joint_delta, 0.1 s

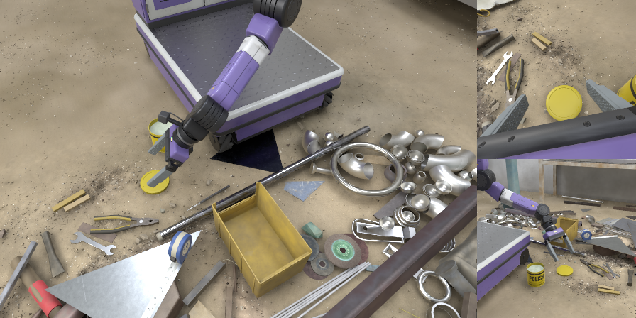R joints 46 -2 21 68 -46 -43 -106, 362 -462 93, -27 -63 -72, -93 38 1, 110. Torso joints 19. Camera 987 -537 841, -54 32 -78, 50 86 0

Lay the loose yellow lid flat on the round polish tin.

R510512512479497513504500
